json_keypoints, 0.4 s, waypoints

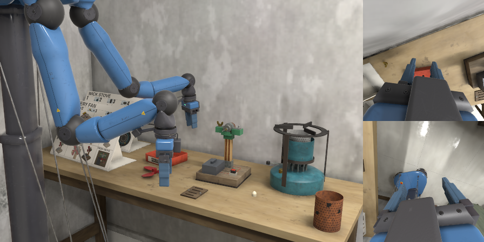R 444 -293 210, 0 0 -100, 0 -100 0, 94. L 507 546 159, 10 8 -99, 50 -87 -2, 40. Base. Camera 541 -1464 666, -4 97 -24, 100 4 0
{"right": {"points": [443.6, -293.0, 330.0, 443.9, -236.1, 210.0, 443.9, -350.1, 210.0]}, "left": {"points": [494.7, 536.4, 278.3, 522.0, 519.6, 158.8, 491.9, 571.9, 159.8]}, "base": [0.0, 0.0, 0.000]}

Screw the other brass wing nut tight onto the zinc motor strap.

{"right": {"points": [443.8, -293.0, 329.9, 444.1, -236.1, 209.9, 444.1, -350.1, 209.9]}, "left": {"points": [395.0, 615.2, 210.9, 425.4, 605.8, 91.3, 374.6, 638.5, 91.1]}, "base": [-0.1, 0.0, 0.000]}
